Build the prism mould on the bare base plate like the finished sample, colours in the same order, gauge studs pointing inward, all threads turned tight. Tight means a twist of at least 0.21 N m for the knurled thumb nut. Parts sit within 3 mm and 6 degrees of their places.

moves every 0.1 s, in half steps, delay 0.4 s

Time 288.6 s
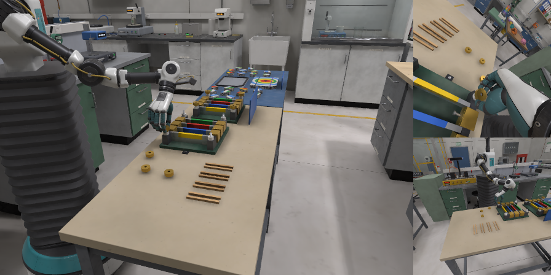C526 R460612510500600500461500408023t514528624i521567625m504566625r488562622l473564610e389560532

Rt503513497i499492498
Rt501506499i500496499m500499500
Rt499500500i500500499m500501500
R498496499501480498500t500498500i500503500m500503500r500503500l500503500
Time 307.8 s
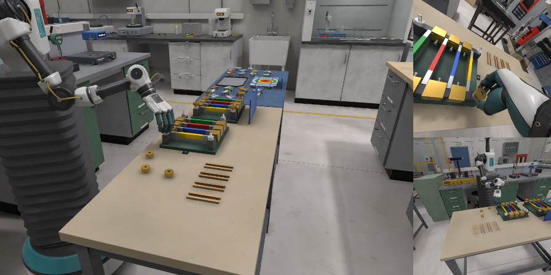C526 R459613510501600500579500438023t513529624i522567626m503566625r488561621l473563610e361583519

hold
hold
hold
hold
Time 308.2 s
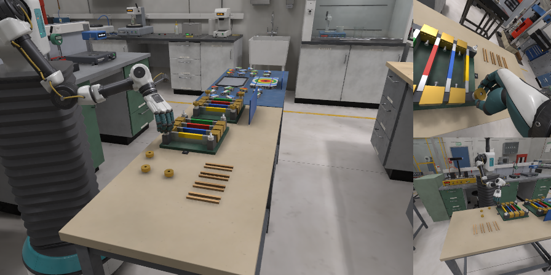C526 R459613509500600500573500432023t514529624i521567625m503565625r488561621l473563610e363582521

hold
R500496500500516500500t509526490i499483495m500496498
R502496501500532500500
R501498503500540500500
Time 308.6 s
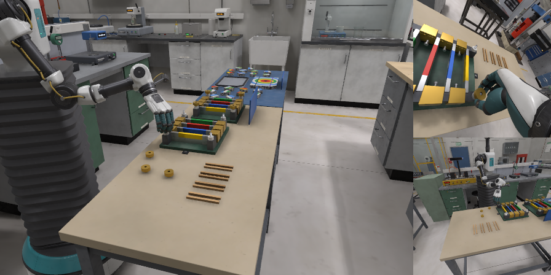C526 R459613509500600500573500432023t516529624i521568626m504565625r488561621l473563610e363582522

R500496500498538499500
R500496500500524500500
R498496499500512500500t511528489m501494497
Rt505527490i499483494m501493497
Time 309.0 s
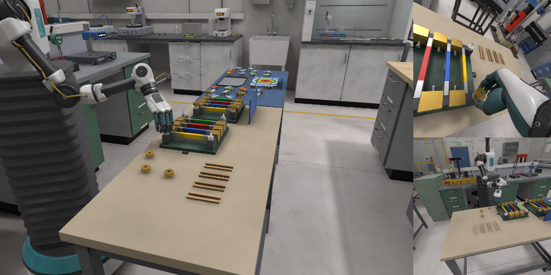C526 R459613509500600500563500422023t515528624i521568626m503565625r488561621l473563610e364581523

Rt502527489i499482494m501492497
Rt501528489
R497496498500508500500t501529488
R497496498500522500500
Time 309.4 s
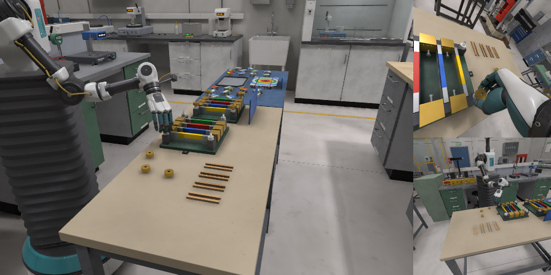C526 R460613510500600500551500414021t521530624i521567626m503566624r488561621l473563610e367579526

R497496498499534502500
R497496498499540502500t501529489
R495496497499534502500
hold
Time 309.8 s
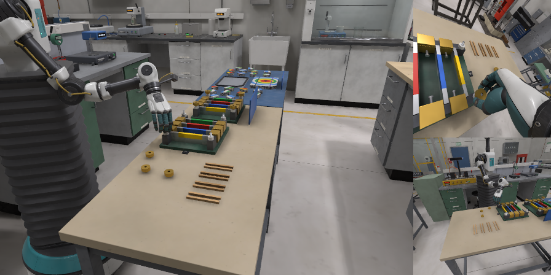C526 R460613510501600500548500412021t520530624i521566625m504566625r488561621l473563610e367579526

Rt505527489i499484494
Rt505527490i499485495
hold
R492498497500504500500
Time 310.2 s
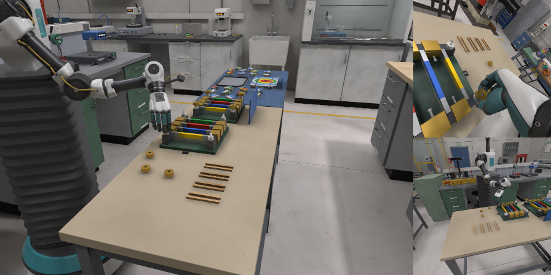C526 R460613510501600500527500404022t516529624i521566625m504567625r488561621l473563610e372575529

R492498497500518500500
R492498497499532502500
R492498497501538503500
R492496497501538503500
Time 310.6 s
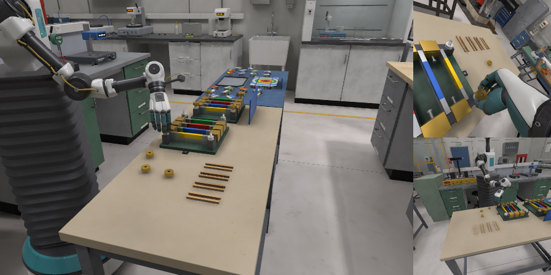C526 R460613510501600500526500404022t516529624i522565625m504567625r488561621l473563610e373575529

R490496496499526502500t508526490i498486495
hold
hold
R490498496501504503500t508520494i498490497m500492497
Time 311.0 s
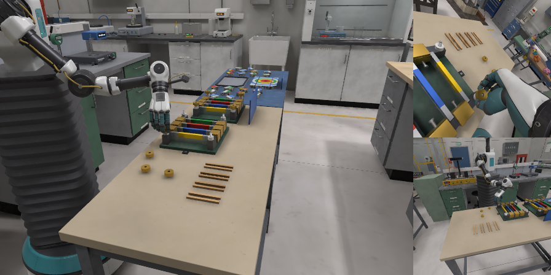C526 R460613510501600500507500400022t513529624i522565625m504568625r488561621l473563610e377572530

Rt503507498i499497499m500497499
Rt500499500i500501500m500501500r500501500l500501500
Rt500497500i500503500m500504500r500504500l500504500
Rt500496500i500504500m500506500r500506500l500506500
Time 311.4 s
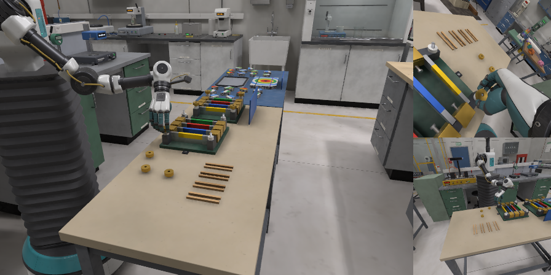C526 R460613510501600500499500400022t512529624i523565625m504568625r488561621l473563610e379570531

R494498501t501492500i499509500m500506501r500511500l501510500
R499494502t502492500i499506500m501503500r500510500l500510500
R499488502t502496500i498503500
R498476503t501500500i499500500
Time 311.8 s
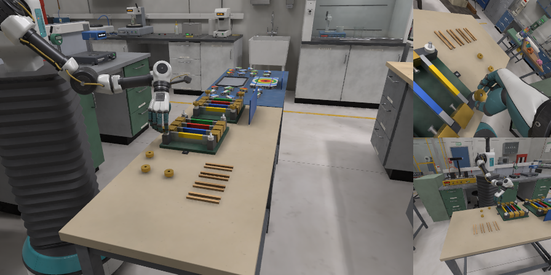C526 R460612509500600500498500400029t513525624i523567625m503570625r488564621l473565610e379570531

R496464502
R498458503
R497460501t500501500
R497466501
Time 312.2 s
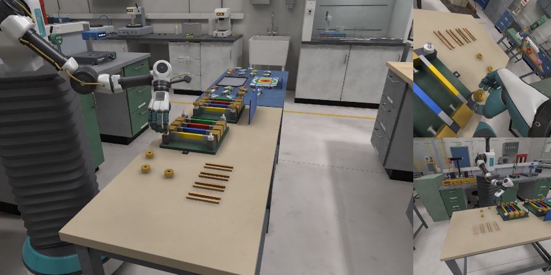C526 R459611509500600500497500400041t514518624i521574625m504574625r488574621l473576610e380569531

R497474501
hold
R499492502
hold
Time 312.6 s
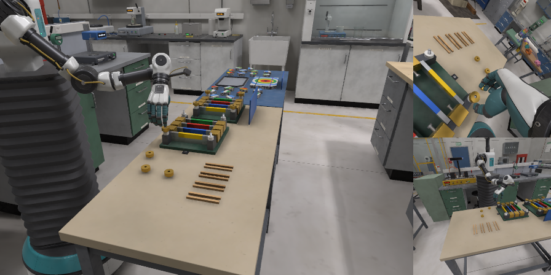C526 R459604509500600500498500400040t515519624i521574625m504574625r488575621l473576610e380569531

hold
hold
R493498493500494500500t500499500i500502500m500502500r500502500l500502499
R486500482500486500500
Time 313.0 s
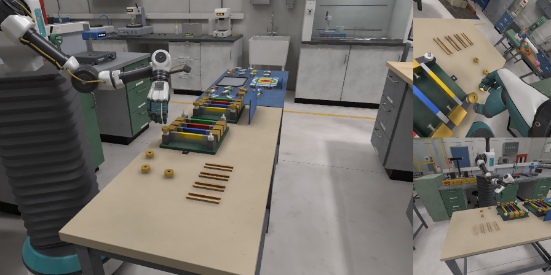C526 R460602509500600500498500400040t515519624i521574625m504574625r488575621l473576610e381568531

R474504465500474500500i500501500
R466510448501464498500
R458524434499456497500
R454538429498454499500
R460552440500458500500
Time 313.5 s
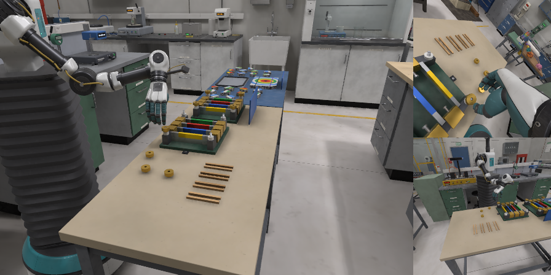C526 R458602507499600500504500400042t515519624i521576625m504576625r488576621l473578609e379570529

R470560453500466500500
R480558471500478500500
R490548486500490500500
R495532497500496500500
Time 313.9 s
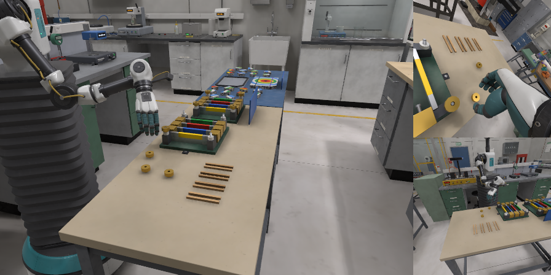C526 R450609493500600500534500406042t515519624i521576625m504576625r488577621l473578609e365580516

R497518501
R497508501
hold
hold
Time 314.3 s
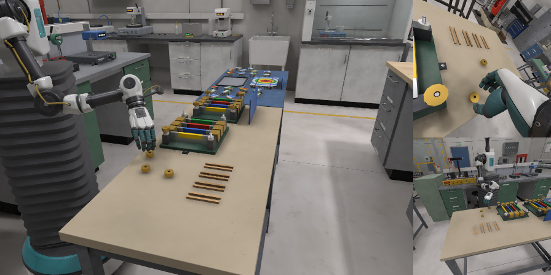C526 R447620488500600501547501412042t515519624i521576625m504576625r488577621l473578609e355584507

hold
hold
hold
R501496503
hold
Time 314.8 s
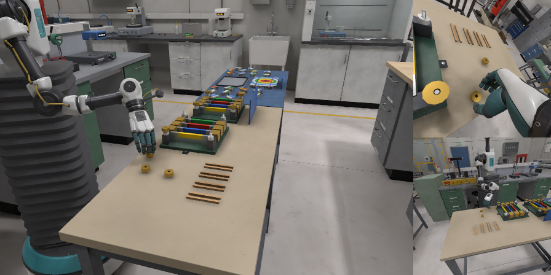C526 R446623488500600500547500412042t515519624i521576625m504576625r488577621l473578609e354584507

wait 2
R499502502
R499510502
R499520502
R499524502
R499520502
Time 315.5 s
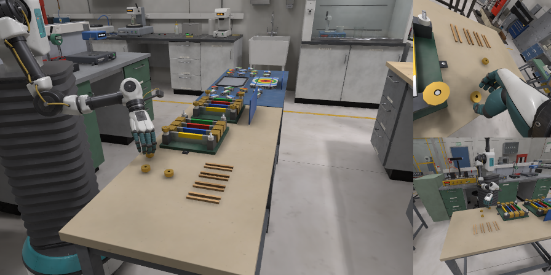C526 R447622488500600500547500412042t515519624i521576625m504576625r488577621l473578609e355584507

R499512502
R499504502
hold
hold
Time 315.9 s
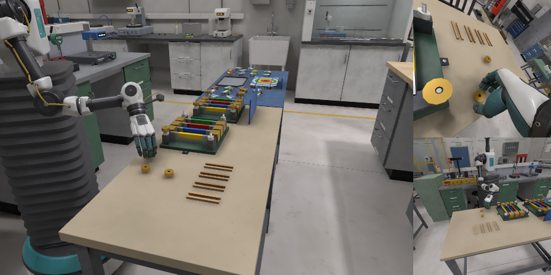C526 R447627488500600500547500412042t515519624i521576625m504576625r488577621l473578609e354585508

Rt500505500i500494500m500494500r500495500l500494500
R499496502498502499500i500489500m500489500r500489500
Rt500505500i500495500l500494500
Rt500504500i500495500m500495500r500496500l500494500
Rt500504500m500498500r500498500
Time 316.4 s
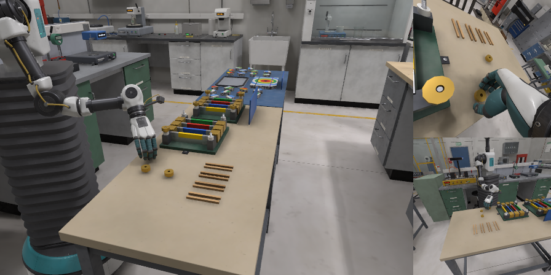C526 R447628488500600500547500412042t515519624i521575625m504576625r488576621l473578609e354585508

Rt500501500i500499500m500499500r500495500l500493500
Rt501511497i499494498m500497499
R499496502t502521493i499489496m500494497
R499488502t502523493i499488496m500493497
